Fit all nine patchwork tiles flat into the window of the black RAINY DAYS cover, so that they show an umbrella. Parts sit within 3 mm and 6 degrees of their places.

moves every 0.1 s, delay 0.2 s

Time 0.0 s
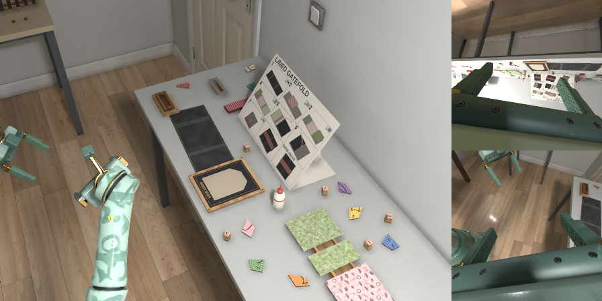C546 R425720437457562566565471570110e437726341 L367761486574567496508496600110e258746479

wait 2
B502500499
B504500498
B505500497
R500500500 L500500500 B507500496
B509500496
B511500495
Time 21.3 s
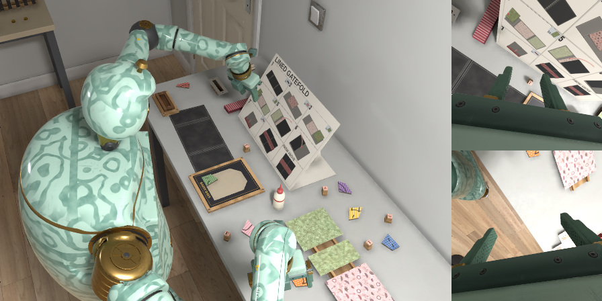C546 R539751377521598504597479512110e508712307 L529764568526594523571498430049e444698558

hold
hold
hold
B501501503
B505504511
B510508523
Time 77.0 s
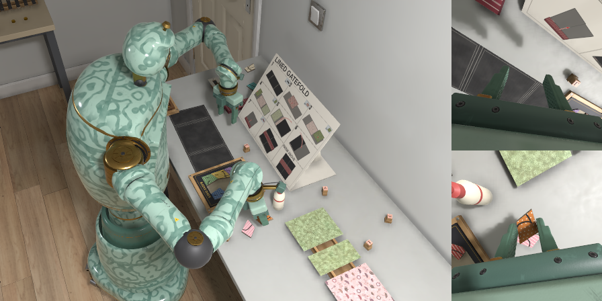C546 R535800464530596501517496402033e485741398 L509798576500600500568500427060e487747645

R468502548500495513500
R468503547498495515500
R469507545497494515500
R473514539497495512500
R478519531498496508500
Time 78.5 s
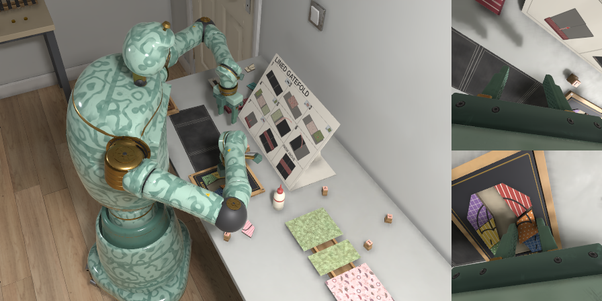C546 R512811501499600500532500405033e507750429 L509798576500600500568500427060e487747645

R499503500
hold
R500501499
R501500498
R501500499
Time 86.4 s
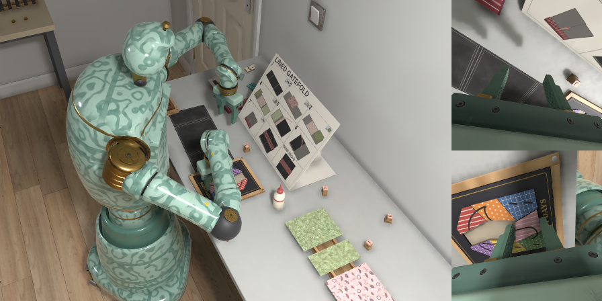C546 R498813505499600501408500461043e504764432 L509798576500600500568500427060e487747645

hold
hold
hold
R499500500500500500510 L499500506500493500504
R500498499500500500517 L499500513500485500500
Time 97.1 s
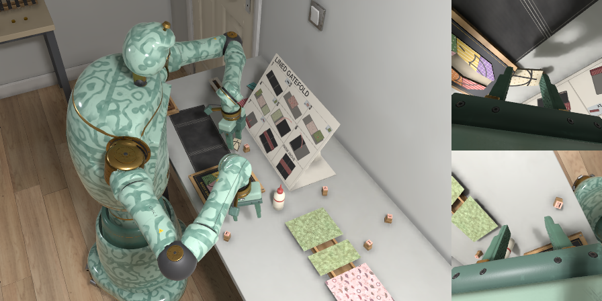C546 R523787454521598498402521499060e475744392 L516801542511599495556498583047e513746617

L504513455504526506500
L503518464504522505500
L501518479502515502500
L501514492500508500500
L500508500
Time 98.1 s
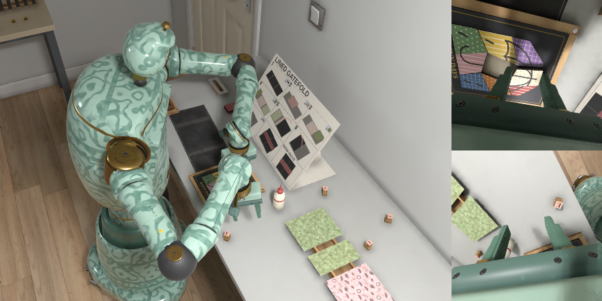C546 R523787453521598499402521499060e475744392 L518810515501600499592499539047e522748587

L498502499
hold
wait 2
L499499501
L499499501501500500500
L499499501
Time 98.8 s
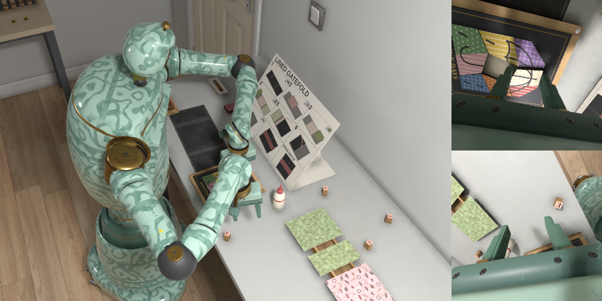C546 R523787453521598499402521499060e475744392 L517811514501600499592499540047e522748587

hold
hold
L500502500
L500504500499500500500
L500505500
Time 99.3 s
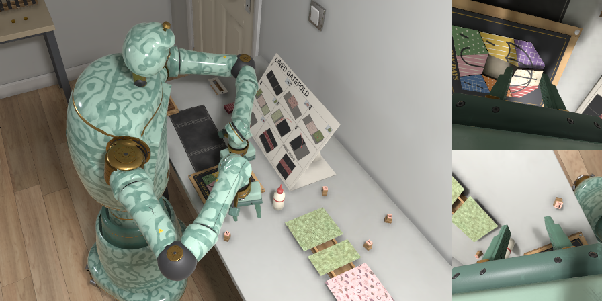C546 R523787453521598499402521499060e475744392 L517811515501600500592499540047e522748587

hold
L500501501
L501501501
L501501501
hold
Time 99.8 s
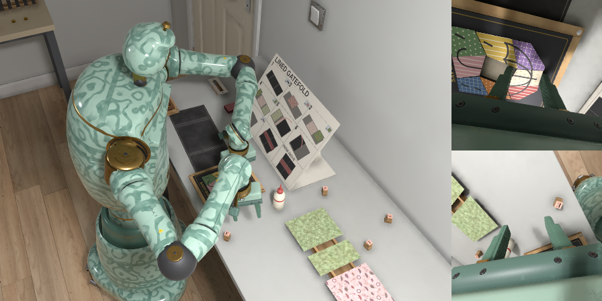C546 R523787453521598499402521499060e475744392 L517813515501600499592499540047e522749587

hold
L500500500500500500490
L500499500500500500510
L500499500500500500507
hold
hold
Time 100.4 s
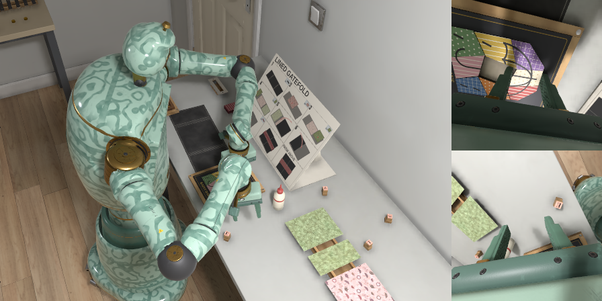C546 R523787453521598499402521499060e475744392 L518813515501600499592499540047e522749587

L500498501
L500488502
L499478506499500499500
L498474521497499497500
L498476538496497494500
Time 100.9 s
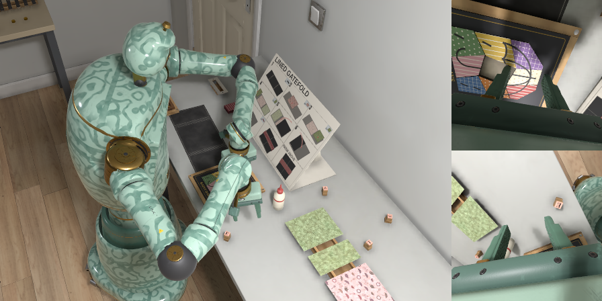C546 R523787453521598499402521499060e475744392 L518811515501600499592499539054e522748588

L498484548496497493500
L497491552497497493500
L496496554500497497500
L495498555502497501500
L494500555504497504500
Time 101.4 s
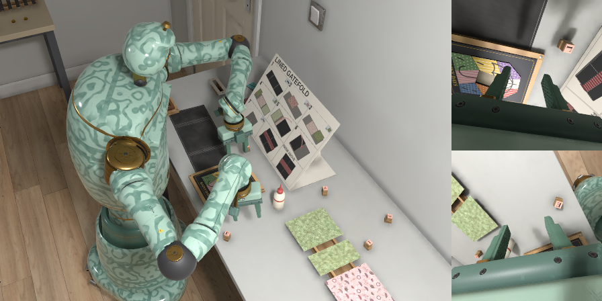C546 R523787454521598499402521499060e475744392 L517801534512599492590493543054e517742611

L494500555505497506500
L494500555504497506500
L494500555503497506500
L494500555502497504500
L494500555501497503500
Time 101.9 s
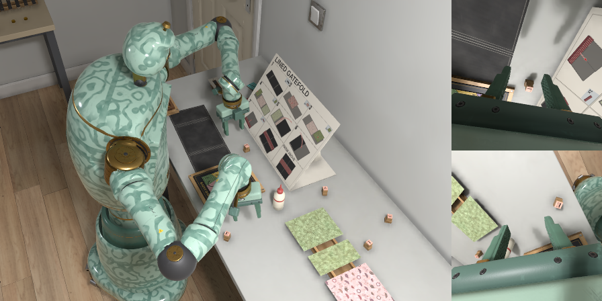C546 R523787453521598499402521499060e475744392 L515800563507600498588495548054e500739636

L495500555501498501500
L496500555502498499500
L496501555503497498500
L497501556503497496500
L500500556504497494500
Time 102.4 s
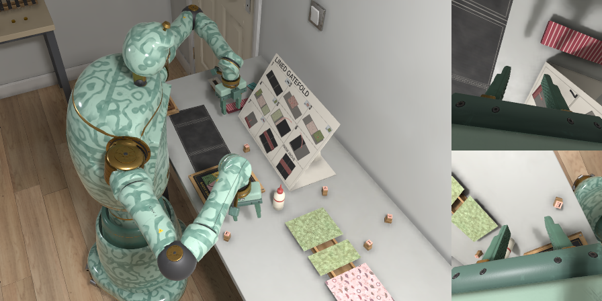C546 R523787454521598499402521499060e475744392 L513800592503600500586497551054e473738653

L504500557506497493500
L510500556507497492500
L516500554508497492500
L524500549505497496500
L532501542500497502500
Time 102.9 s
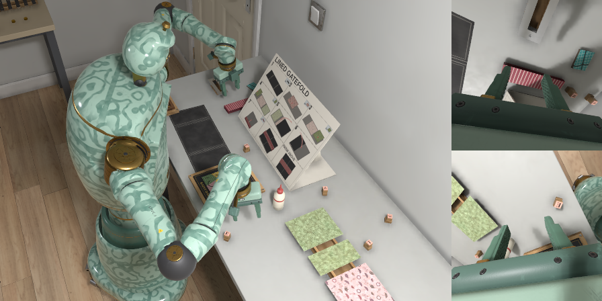C546 R523787453521598499402521499060e475744392 L515801622514599507582484555054e448738659

L540503533495497507500
L542507524493497510500
L537517518493497510500
L527525512495498508500e540502491
L514523507498499504500
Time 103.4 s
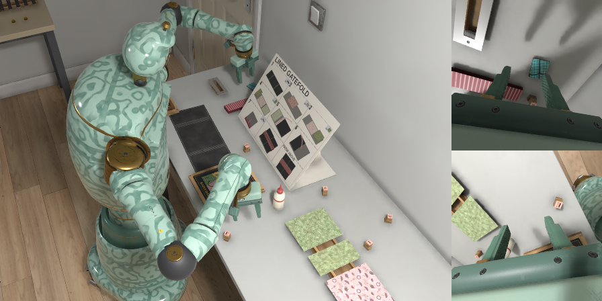C546 R523787454521598499402521499060e475744392 L532802641508600505580491560054e458738657

L505515503
L500509501
hold
hold
hold
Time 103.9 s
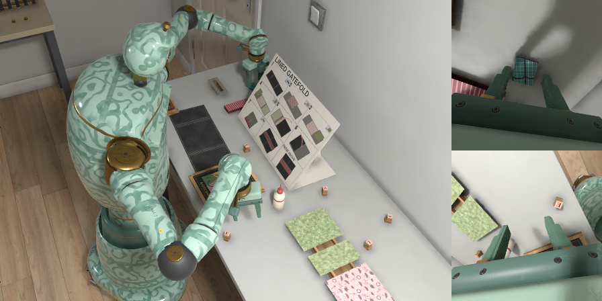C546 R523787454521598499402521498060e475744392 L540812644500600500579500562054e470739654

L498502498
L497504497
L498506498
L499506500
L499505500
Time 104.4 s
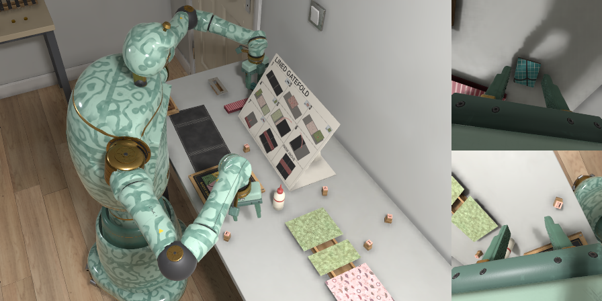C546 R523787454521598499402521499060e475744392 L539813644500600500579500562054e470739654

L499503500
L500501500
hold
hold
L499499500500500500481
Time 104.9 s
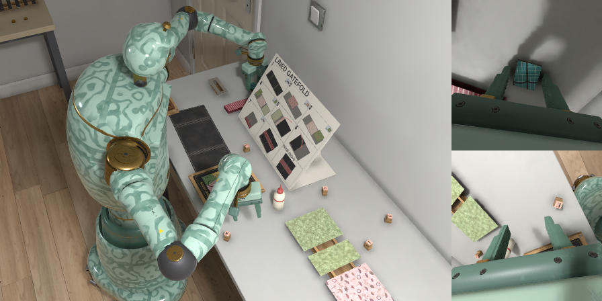C546 R523787454521598499402521499060e475744392 L539815644500600500579500562054e470740654

hold
hold
L500500500
hold
L500500500500500500496
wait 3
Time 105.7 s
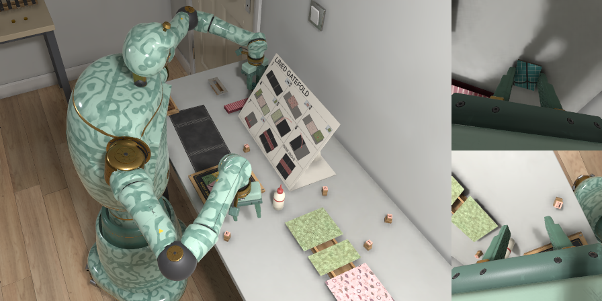C546 R523787454521598499402521499060e475744392 L539815644500600500579500562039e470740654

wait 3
L499489499500499500500
L499475499500497499500
L497461496503494495500
L493455491506492491500
L485459483507491488500
L478469475506491487500
L471481466504490489500
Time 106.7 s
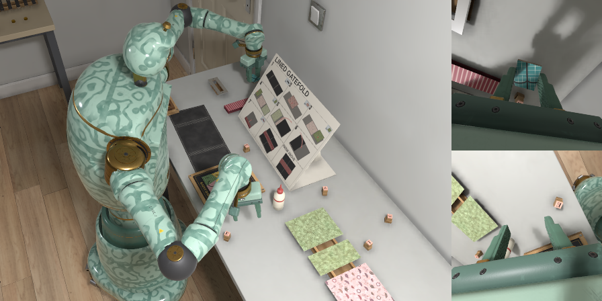C546 R523787454521598499402521499060e475744392 L538801642507600505573491567039e463738656

L468492460500490494500
L468498454495490501500
L472500450492490506500
L477501447491490509500
L481501444491490510500
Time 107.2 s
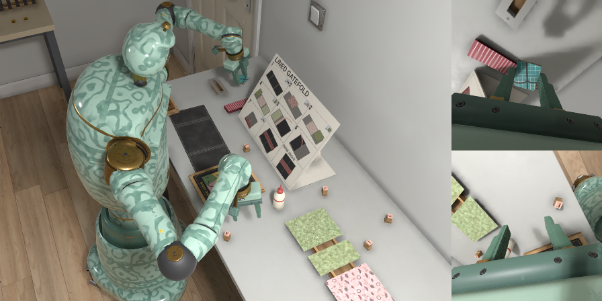C546 R523787453521598499402521499060e475744392 L523792624520597512558478579039e452738658

L486500443493489510500e544494492
L489500443495489509500
L492500444497490506500
L493501444498490504500
L495500444498490503500
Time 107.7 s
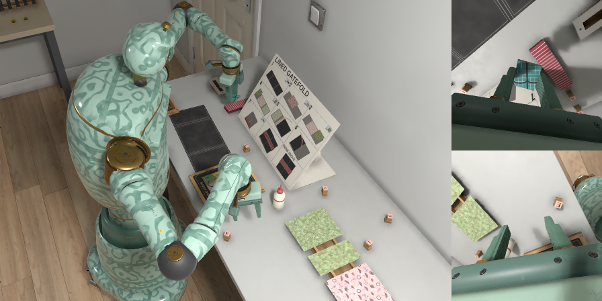C546 R523787454521598499402521499060e475744392 L514792596504600502543496590039e470735654

L496500444498490501500
L497500444499489499500
L497500443499489498500
L497500442497490497500e543504452
L497500443495490495500
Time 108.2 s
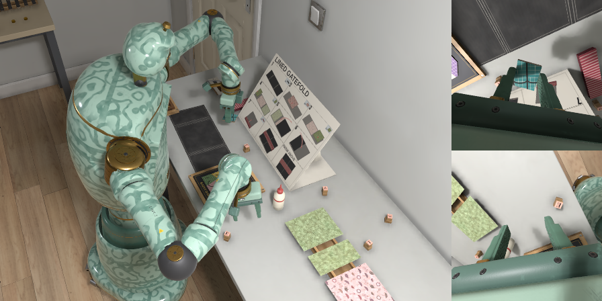C546 R523787454521598498402521499060e476744392 L511792567501600501525499597039e498736638

L498500443494490494500
L498500442493489495500
L497503442494489497500
L496506444496490500500
L495514447500490504500
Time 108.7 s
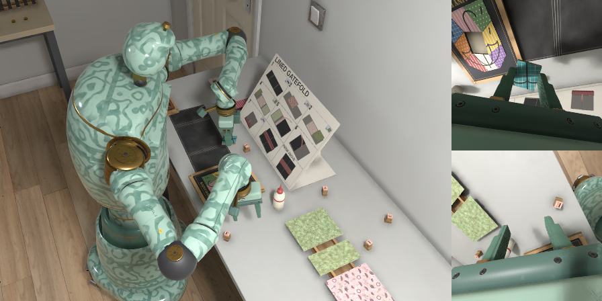C546 R523787454521598498402521499060e476744392 L510792537510599494507505600039e516739612

L495521452503490507500
L495530464505490507500
L496535477505492506500
L497530489502495503500
L498520496500497501500
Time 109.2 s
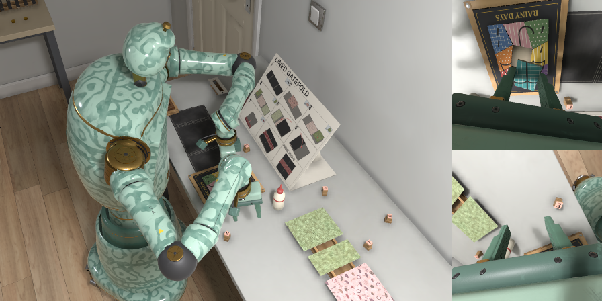C546 R523787453521598499402521499060e476744392 L508801512503600498488502599039e522747584

L498509499
hold
hold
hold
L499502500
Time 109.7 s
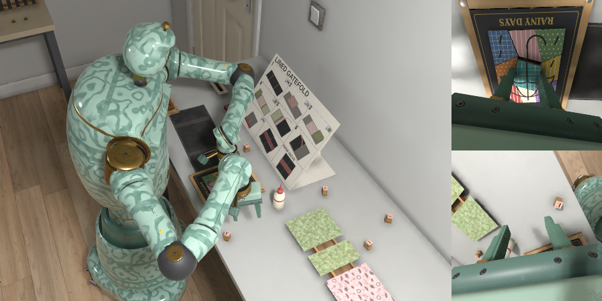C546 R523787453521598499402521499060e475744392 L507810509500600500482500598039e521753580

L498504500
hold
hold
hold
hold
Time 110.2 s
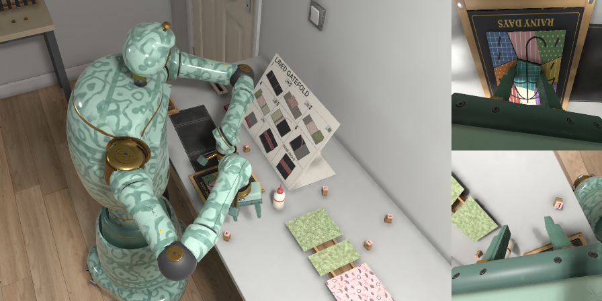C546 R523787453521598499402521499060e475744392 L507811509500600500482500598039e521754580

L500501500
L500502500500499500500
L500502500
L500502500
hold
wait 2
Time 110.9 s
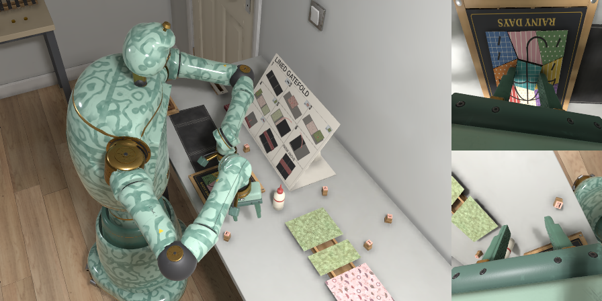C546 R523787453521598499402521499060e475744392 L507812509500600500482500598039e521754580

L500499500500500500510
L500499500500500500507
hold
hold
L499495500500500500524
L499485500
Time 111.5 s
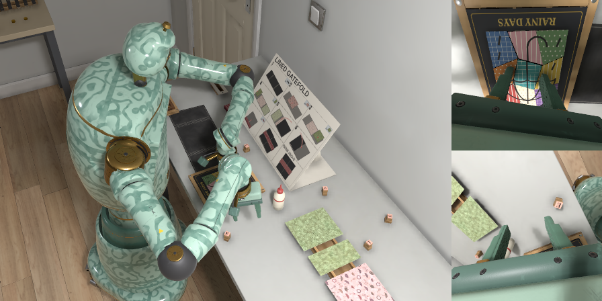C546 R523787453521598499402521499060e475744392 L507812509500600500481500598046e521754580

L499473502499500499500
L497464504498500498500
L495459508496500496500
L492458512494500495500
L489461515494500495500
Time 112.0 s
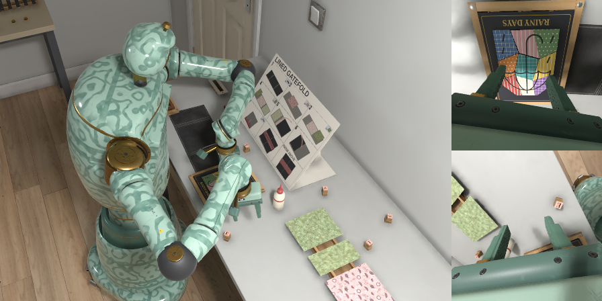C546 R523787453521598499402521499060e475744392 L506802510502600498482502598070e522748581

L488466516496500496500
L490474514498500498500
L493483510499500499500
L496491506
hold
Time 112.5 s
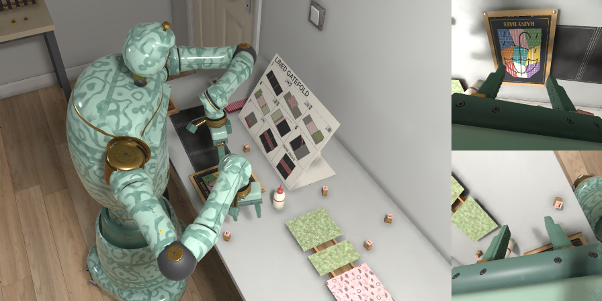C546 R523787453521598499402521499060e475744392 L501783517510599489482512598070e522738590

hold
hold
hold
hold
hold
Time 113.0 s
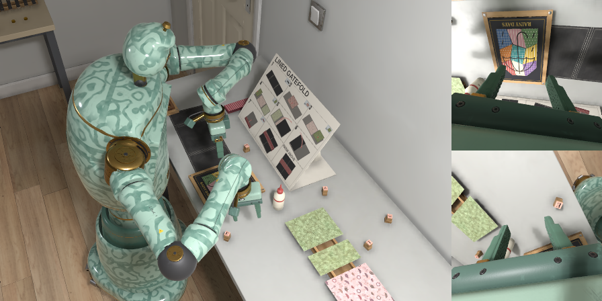C546 R523787453521598499402521499060e475744392 L500781518510599489482513598070e522737591

hold
hold
hold
hold
hold
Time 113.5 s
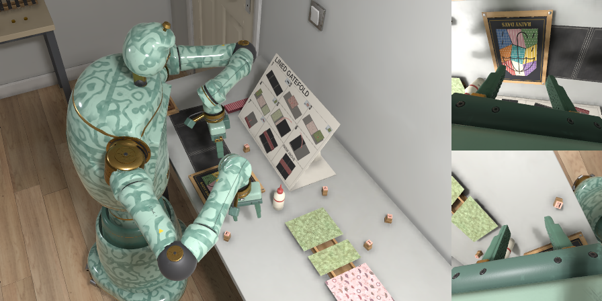C546 R523787453521598499402521499060e475744392 L500781518510599489482512598070e522737591

done
